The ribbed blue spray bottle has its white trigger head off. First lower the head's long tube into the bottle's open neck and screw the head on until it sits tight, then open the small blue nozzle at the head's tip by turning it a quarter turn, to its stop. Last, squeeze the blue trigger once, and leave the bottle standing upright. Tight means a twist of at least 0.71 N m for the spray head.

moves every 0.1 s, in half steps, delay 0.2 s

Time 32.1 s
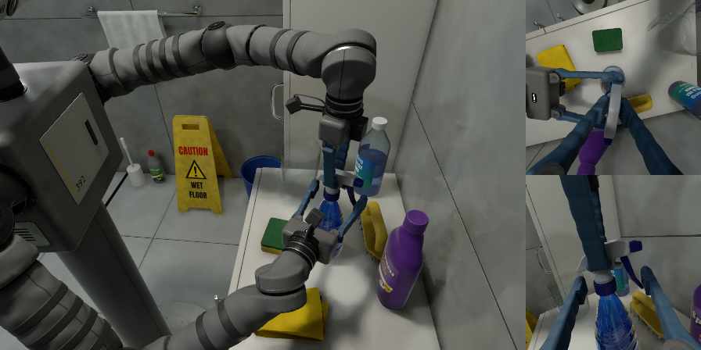C540 R536624380552499586586500448094e431660300 L532616379500600501553500585014e475563438

hold
hold
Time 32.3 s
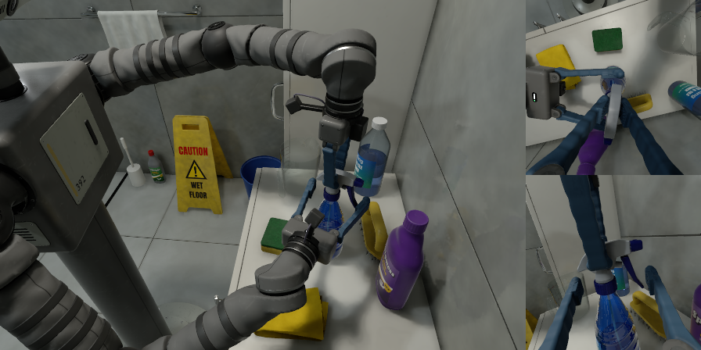C540 R536624380552499586586500448106e431660300 L532616379500600501553500585014e475563438

L502500499500500500536
hold
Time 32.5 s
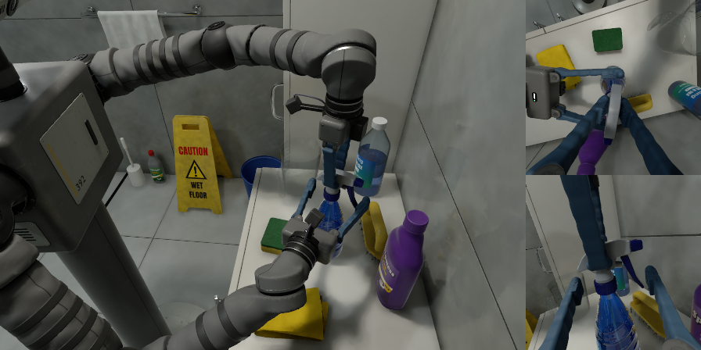C540 R536624380552499586586500448106e431660300 L532616379500600501553500585014e475563438

hold
L500500500
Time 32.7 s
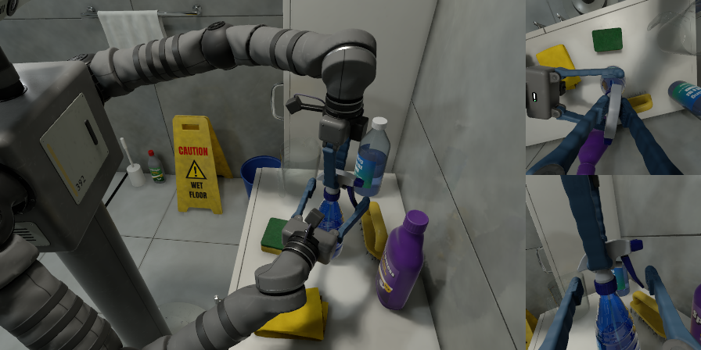C540 R536624380552499586586500448106e431660300 L533616379500600501553500585017e475563437

hold
hold
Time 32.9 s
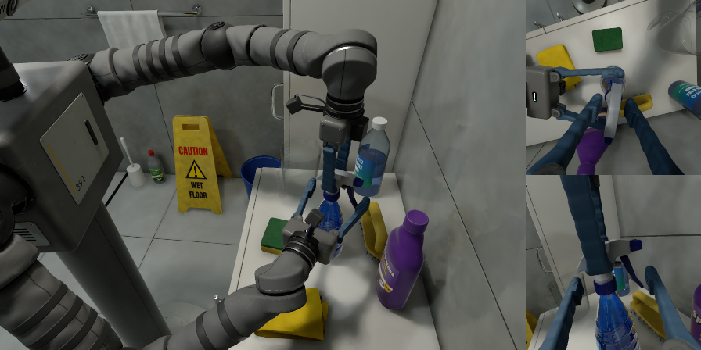C540 R536624380552499586586500448106e431660300 L533616379500600501553500585051e475563437

R494500492 L500486500
R484500475 L500460500
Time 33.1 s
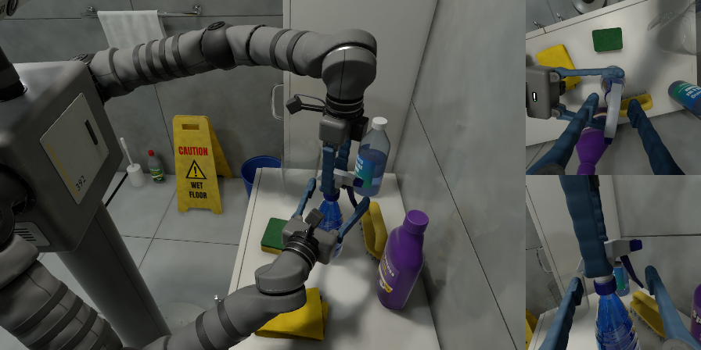C540 R536624380552499586586500448106e431660300 L533616379500600501553500585051e475563437

R472500451 L494436502496500495500
R460502428e456506453 L485422506493500488500
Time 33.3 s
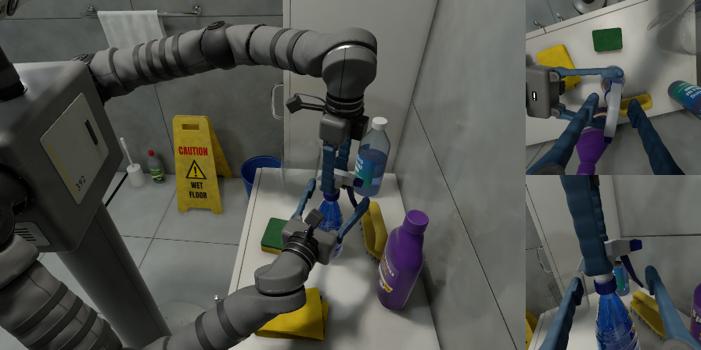C540 R535624379552499586586500448106e430660299 L533613379500600501553500585051e474561437

R450494415e447504445 L472422513489500475500
R445484411e447500442 L463430517486500468500
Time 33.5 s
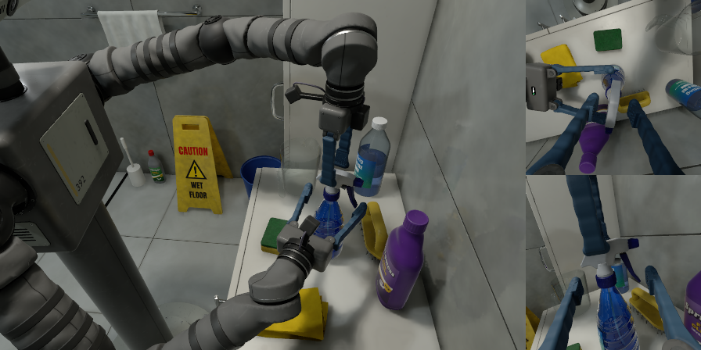C540 R532624373552499585585500448106e426660295 L532606379503600499553499585051e473557440

R451476420 L457444516485500466500e497520611
R461474437 L463454514485500469500e504554584
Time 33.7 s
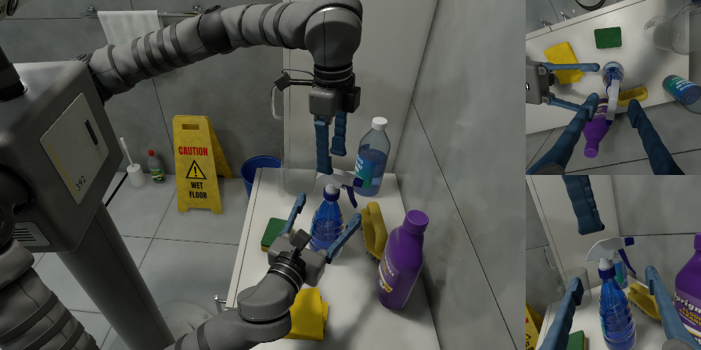C540 R527623365552499585585500448106e421661290 L529600381513599495553497585051e473555450

R475480456 L475468511489500478500e508560548
L489482508
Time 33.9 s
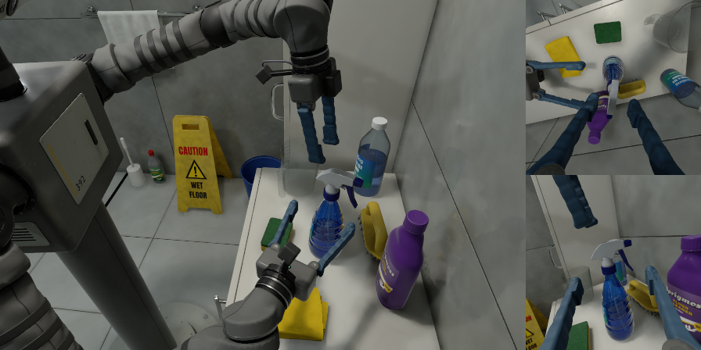C540 R523621358552499585585500448106e417660285 L525595382523597490553496585051e473559459

hold
L500500500500500500500
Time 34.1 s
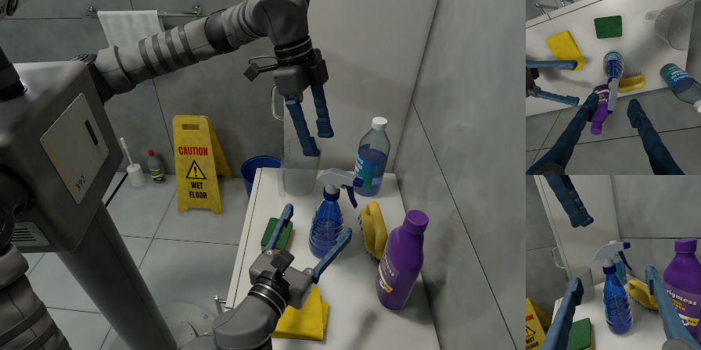C540 R522619356552499586586500448106e416660284 L523593383528595488552495585051e474563461

R500500500
hold
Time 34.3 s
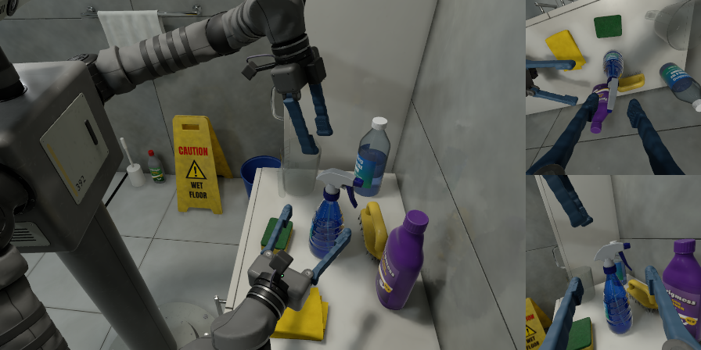C540 R522620356552499586586500448106e416660284 L523593383528595488552496585051e474563461

hold
hold
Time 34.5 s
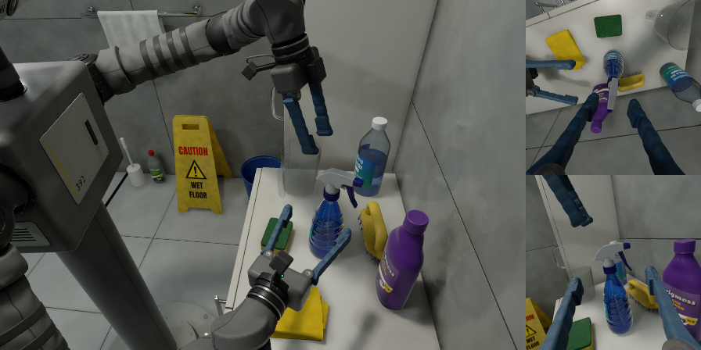C540 R522619356552499586586500448106e416660284 L523593383528595488552495585051e474564461

hold
hold
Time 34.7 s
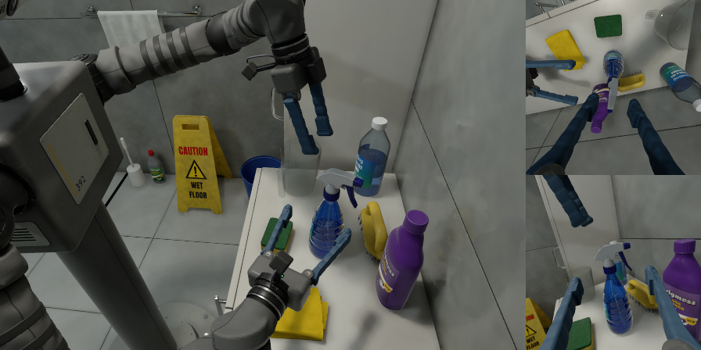C540 R522619356552499586586500448106e416660284 L523593383528595488552495585051e474564461

hold
hold
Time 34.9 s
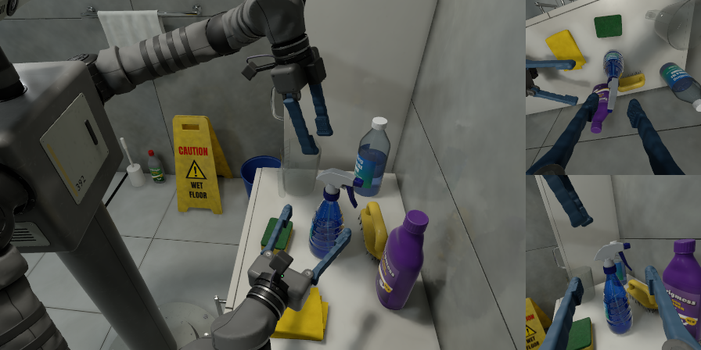C540 R522619356552499586586500448106e416660284 L523593383528595488552495585051e474564461

hold
hold
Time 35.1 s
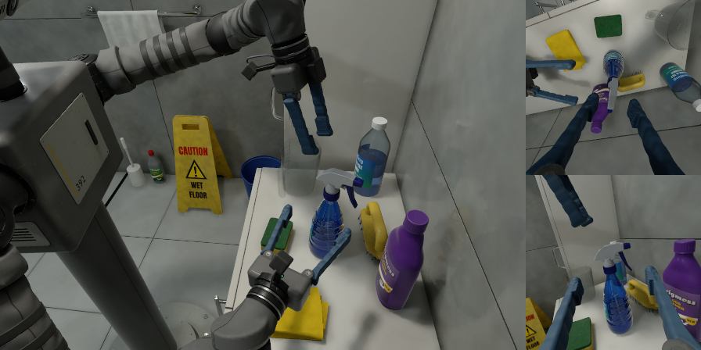C540 R522619356552499586586500448106e416660284 L523593383528595488552495585051e474563461

done
